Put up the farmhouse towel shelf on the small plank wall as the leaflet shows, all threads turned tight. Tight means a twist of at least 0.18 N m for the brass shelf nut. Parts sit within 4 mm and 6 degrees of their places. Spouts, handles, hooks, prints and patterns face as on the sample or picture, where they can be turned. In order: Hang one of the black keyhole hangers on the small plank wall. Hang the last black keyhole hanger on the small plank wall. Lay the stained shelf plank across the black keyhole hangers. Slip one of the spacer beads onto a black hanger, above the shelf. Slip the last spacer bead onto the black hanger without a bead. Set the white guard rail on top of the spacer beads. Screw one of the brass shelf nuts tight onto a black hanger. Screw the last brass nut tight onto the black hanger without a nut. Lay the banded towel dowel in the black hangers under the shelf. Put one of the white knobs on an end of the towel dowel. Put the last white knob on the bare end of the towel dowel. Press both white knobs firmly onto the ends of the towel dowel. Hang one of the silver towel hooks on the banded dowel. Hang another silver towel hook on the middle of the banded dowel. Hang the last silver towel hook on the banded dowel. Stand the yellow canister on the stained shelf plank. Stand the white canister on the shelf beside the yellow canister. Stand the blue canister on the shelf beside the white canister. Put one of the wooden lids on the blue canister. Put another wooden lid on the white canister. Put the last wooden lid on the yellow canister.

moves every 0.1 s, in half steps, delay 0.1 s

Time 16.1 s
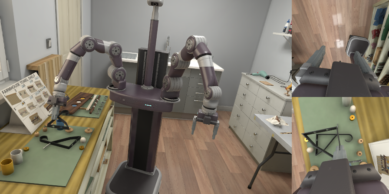C521 R381653523494585448401500511002e419547570 L587637480500600501404500528094e568528525

R471482621507534502500
R471482623516532503500e509466546 Le500502500
R473482627527526504500
R471484630534522506500
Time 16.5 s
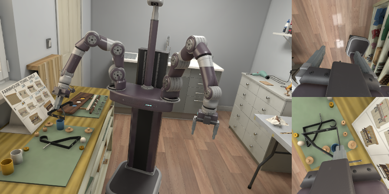C521 R374648549481588456406497535002e422541582 L587637481500600501404500528094e568529525

R471486630534522508500
R471486630534522508500
R471486630530522509500
R472486632530522513500
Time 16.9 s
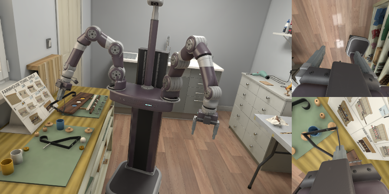C521 R368645577471594482413483547002e422534589 L587637481500600501404500528094e568529525

R472488638529524518500
R472490632523524520500
R473490616518522522500
R475490607515520525500
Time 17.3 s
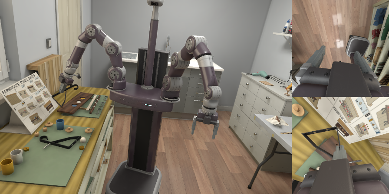C521 R361642606459591505425464556002e422532597 L587637481500600501404500528094e568529525

R475490614514520529500
R476490613516518530500
R485492583513512521500
R492496547508508512500
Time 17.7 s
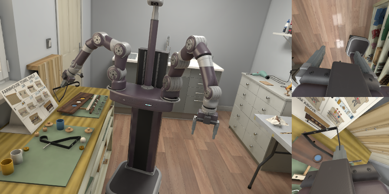C521 R355640629443580520443444560002e433546600 L587637481500600501404500528094e568529525

R492498532507506508500
R493498530506506506500
R495498529504504507500
R494496527504502507500e502514506 Le500502500
